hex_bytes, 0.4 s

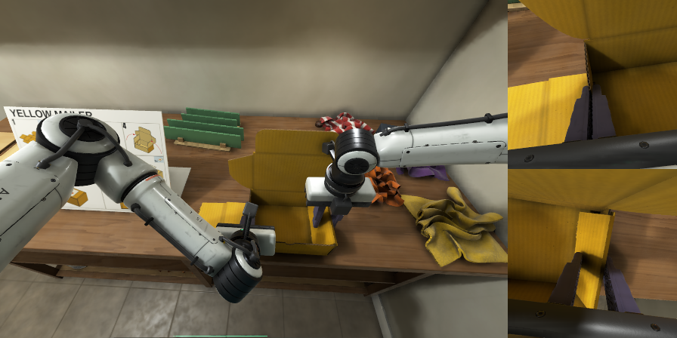R 188 482 235, 7 100 0, 100 -7 -6, 32. L -14 510 268, 4 67 74, 100 0 -6, 3. Base. Head 0 49. Camera 536, 0 75 66, 100 0 0

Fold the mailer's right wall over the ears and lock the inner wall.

800800800800800800C0F7E5801809800800800FFF800800800800800
